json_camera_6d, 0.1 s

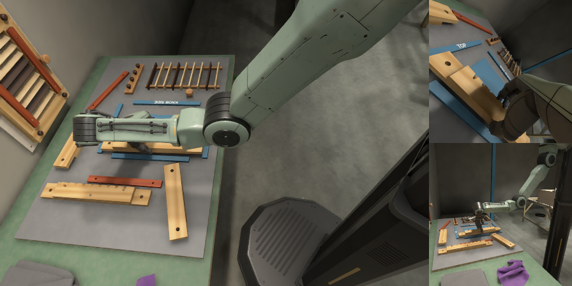R -217 -5 872, 40 55 73, 11 -82 56, 44, tips 20 24 149, 31 87 150, 8 87 150, -14 52 67. Base. Camera 746, -10 -58 -81
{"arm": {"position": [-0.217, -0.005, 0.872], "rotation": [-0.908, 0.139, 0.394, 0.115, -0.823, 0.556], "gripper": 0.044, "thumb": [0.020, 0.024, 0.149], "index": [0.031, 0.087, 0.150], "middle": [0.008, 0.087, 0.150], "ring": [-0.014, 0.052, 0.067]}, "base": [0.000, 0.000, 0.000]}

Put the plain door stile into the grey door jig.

{"arm": {"position": [-0.217, -0.004, 0.873], "rotation": [-0.909, 0.140, 0.393, 0.114, -0.823, 0.556], "gripper": 0.030, "thumb": [0.022, 0.050, 0.143], "index": [0.030, 0.073, 0.147], "middle": [0.007, 0.074, 0.146], "ring": [-0.014, 0.052, 0.067]}, "base": [0.000, 0.000, 0.000]}
